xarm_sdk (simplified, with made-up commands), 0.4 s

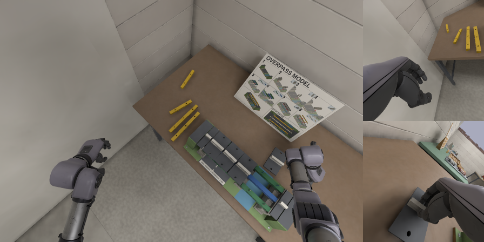R 285 -647 29, 0 0 -100, -62 -79 0, 7, tips 15 35 124, 21 57 125, 5 57 125, -11 40 63, -27 38 58. L 350 331 208, -1 0 -100, -100 0 1, 32, tips 15 -23 124, 23 -70 125, 5 -70 125, -11 -40 66, -27 -37 59. Base. Head 0 69. Camera 216 0 935, 36 0 -93, 0 -100 0
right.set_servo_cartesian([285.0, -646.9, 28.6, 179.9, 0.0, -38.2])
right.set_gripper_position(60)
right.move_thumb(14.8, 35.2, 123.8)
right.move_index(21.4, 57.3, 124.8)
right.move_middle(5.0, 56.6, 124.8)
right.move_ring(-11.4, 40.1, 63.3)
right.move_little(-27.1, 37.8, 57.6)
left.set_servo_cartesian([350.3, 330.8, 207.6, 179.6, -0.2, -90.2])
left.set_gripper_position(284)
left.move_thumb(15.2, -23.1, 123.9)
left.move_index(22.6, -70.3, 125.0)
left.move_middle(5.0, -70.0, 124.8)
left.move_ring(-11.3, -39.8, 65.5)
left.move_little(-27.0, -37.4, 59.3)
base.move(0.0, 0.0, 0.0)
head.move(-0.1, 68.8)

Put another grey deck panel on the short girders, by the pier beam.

right.set_servo_cartesian([285.2, -647.7, 87.8, 179.8, -0.1, -28.3])
right.set_gripper_position(0)
right.move_thumb(17.8, 54.5, 116.4)
right.move_index(20.4, 47.5, 121.1)
right.move_middle(5.0, 47.5, 120.3)
right.move_ring(-11.4, 40.2, 58.4)
right.move_little(-27.1, 37.8, 54.8)
left.set_servo_cartesian([350.4, 330.6, 207.6, 179.6, -0.2, -90.2])
left.set_gripper_position(288)
left.move_thumb(15.1, -22.4, 123.9)
left.move_index(22.6, -70.4, 124.9)
left.move_ring(-11.5, -39.8, 65.6)
left.move_little(-27.4, -38.0, 59.5)
head.move(-0.2, 68.8)
